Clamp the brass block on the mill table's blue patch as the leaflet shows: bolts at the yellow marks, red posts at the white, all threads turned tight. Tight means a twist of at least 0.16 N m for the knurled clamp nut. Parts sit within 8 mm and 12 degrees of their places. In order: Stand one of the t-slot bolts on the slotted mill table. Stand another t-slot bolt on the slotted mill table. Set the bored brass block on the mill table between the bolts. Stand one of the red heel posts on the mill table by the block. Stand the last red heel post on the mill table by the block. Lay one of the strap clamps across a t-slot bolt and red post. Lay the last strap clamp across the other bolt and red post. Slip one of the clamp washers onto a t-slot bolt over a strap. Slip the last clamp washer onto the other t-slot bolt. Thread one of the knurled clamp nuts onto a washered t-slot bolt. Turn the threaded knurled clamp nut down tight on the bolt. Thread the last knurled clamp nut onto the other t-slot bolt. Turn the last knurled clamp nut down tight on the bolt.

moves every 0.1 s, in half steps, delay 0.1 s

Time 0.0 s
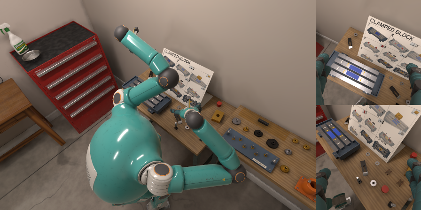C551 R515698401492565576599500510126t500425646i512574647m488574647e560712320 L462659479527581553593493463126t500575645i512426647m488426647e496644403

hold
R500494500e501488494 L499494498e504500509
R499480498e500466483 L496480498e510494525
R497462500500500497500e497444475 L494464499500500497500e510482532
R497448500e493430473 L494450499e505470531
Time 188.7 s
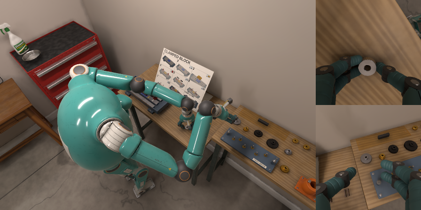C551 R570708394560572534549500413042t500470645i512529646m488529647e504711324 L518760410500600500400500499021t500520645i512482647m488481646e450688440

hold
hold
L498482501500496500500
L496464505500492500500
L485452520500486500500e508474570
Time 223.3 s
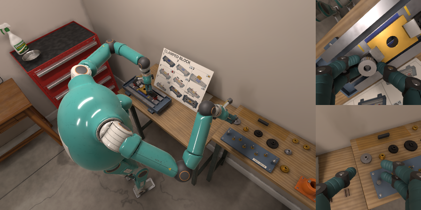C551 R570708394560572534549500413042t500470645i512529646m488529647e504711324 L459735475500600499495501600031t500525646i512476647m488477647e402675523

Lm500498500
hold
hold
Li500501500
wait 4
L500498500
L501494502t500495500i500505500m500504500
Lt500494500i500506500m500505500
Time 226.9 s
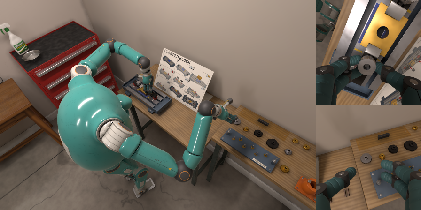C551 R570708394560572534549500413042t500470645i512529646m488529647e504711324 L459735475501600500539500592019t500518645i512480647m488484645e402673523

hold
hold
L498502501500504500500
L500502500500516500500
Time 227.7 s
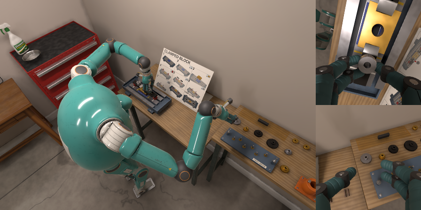C551 R570708394560572534549500413042t500470645i512529646m488529647e504711324 L459735475500600499551501586017t500518644i512480647m488487645e402673523

L500502500502502499500
hold
Lm500515494
L498502501500500500500t500476488i500525489m500511495
Lt500491497i500509498m500504499
Lt500501500i500499500m500499500
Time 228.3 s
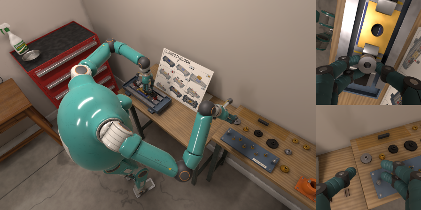C551 R570708394560572534549500413042t500470645i512529646m488529647e504711324 L459735475501600499552500586019t500518645i512479647m488486645e402673523

Lt500502500i500498500m500498500
Lt500503500i500497500m500497500
Lt500503500i500497500m500496500
Lt500508500i500495500m500489501
Li500497499m500488501
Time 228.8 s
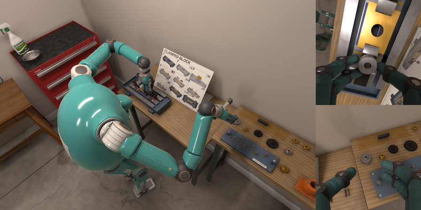C551 R570708394560572534549500413042t500470645i512529646m488529647e504711324 L459735475501600499552500586027t500522645i512475647m488483645e402673523

Lt500504500m500492501
Lm500497501
hold
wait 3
L500484500
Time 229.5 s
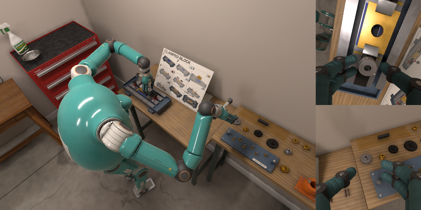C551 R570708394560572534549500413042t500470645i512529646m488529647e504711324 L459735475501600499552500586038t500528645i512473646m488473647e402673523

L500464500
L500444500500496500500
L499436498500492497500t500505500i500495500m500495500
L496440498501482494500t500513500i500487500m500487500
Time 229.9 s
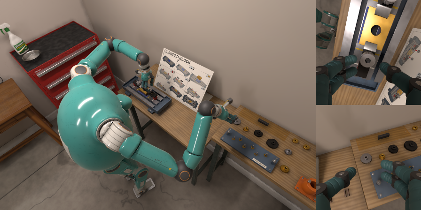C551 R570708394560572534549500413042t500470645i512529646m488529647e504711324 L459725475502600500549500587040t500529645i512472646m488472647e401668524

L493450497503472493500t500515500i500485500m500485500
L492466499501468492500
L490476497500466490500m500494500
L490484497500466490500e485482503
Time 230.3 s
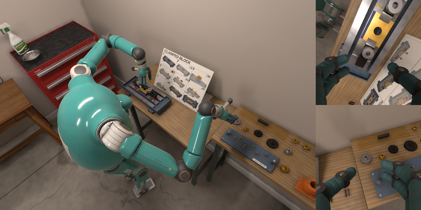C551 R570708394560572534549500413042t500470645i512529646m488529647e504711324 L457716474508600502528496596068t500543645i512458646m488458647e399663524

L492484499500468490500
L493484497500468490500
L492484496497466490500
L490484497497466490500
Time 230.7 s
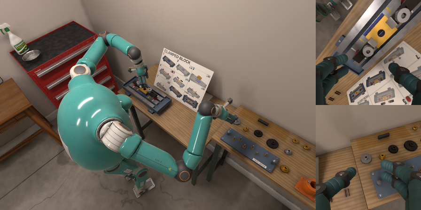C551 R570708394560572534549500413042t500470645i512529646m488529647e504711324 L456713474515599504504495600069t500544645i512457646m488458647e396660525

L490484497497470490500
L493488497499476491500
L497492500499484496500
L499496498499492498500
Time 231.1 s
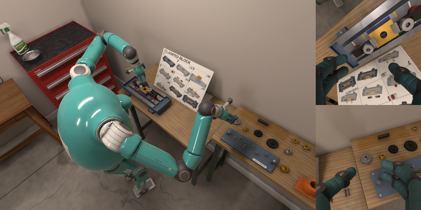C551 R570708394560572534549500413042t500470645i512529646m488529647e504711324 L454710473520598506485497599069t500544645i512457646m488458647e394659526

L500500500
hold
hold
L500500500
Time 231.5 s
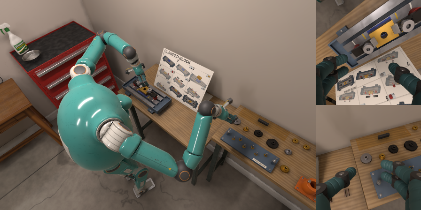C551 R570708394560572534549500413042t500470645i512529646m488529647e504711324 L454710473520598506484497599069t500544645i512457646m488458647e393659526

hold
hold
hold
hold
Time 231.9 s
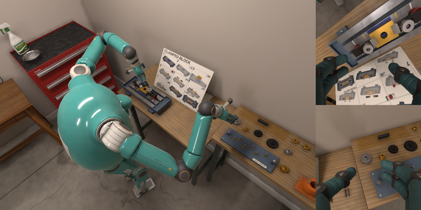C551 R570708394560572534549500413042t500470645i512529646m488529647e504711324 L454710473520598506484497599069t500544645i512457646m488458647e393659526

hold
hold
hold
hold
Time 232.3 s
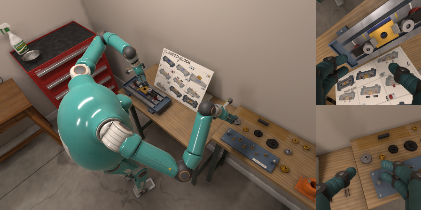C551 R570708394560572534549500413042t500470645i512529646m488529647e504711324 L454710473520598506484497599069t500544645i512457646m488458647e393659526

done
